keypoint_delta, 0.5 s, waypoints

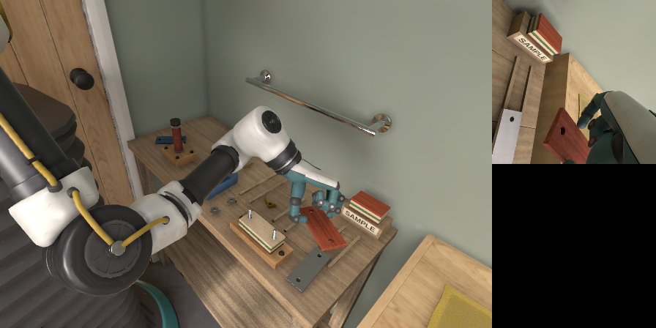R 161 420 387, 15 86 -49, 97 -3 23, 26, tips 16 19 107, 16 76 108, 6 45 62, -11 43 56, -22 41 51. Base. Camera 572, 2 59 81, 100 -4 0

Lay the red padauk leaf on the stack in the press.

R376547558562504521520506540t501517494i503483493m500500500r500500500l500500500
